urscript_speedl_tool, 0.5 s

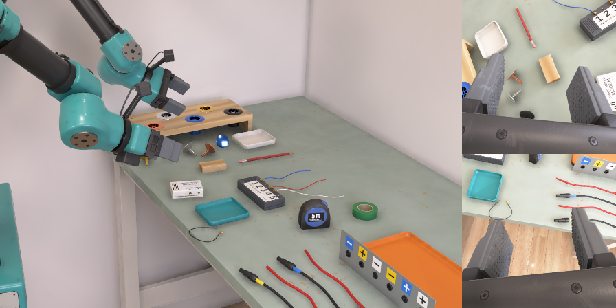R -122 637 1392, 74 49 46, 64 -28 -72, 63. L -117 709 1877, 84 51 15, -10 43 -90, 66. Camera 929, 1 42 91, 100 -2 0

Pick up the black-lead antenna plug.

speedl(in_tool([-0.027, -0.002, 0.017, 0.43, -0.28, -0.13]), a=5) # right
rq_move(226) # right
speedl(in_tool([0.086, 0.198, 0.073, -0.78, 0.24, 1.55]), a=5) # left
rq_move(189) # left
